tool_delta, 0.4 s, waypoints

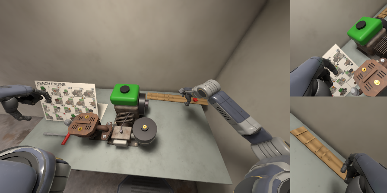R 262 497 426, 0 100 0, 0 0 100, 29, tips 16 17 107, 16 77 108, 6 43 74, -10 40 66, -22 39 59. L -410 307 219, 1 100 0, -26 0 -97, 44, tips 15 -6 120, 15 -88 122, 7 -44 74, -10 -40 66, -21 -39 59. Base. Head 5 47. Camera 671, 0 73 68, 100 0 0

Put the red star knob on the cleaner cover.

R390581546499500547500t499499501i499500500m500500500r500500500l500500500 L500500500500500500501t500500500i500501499m500500500r500500500l500500500 B500500500
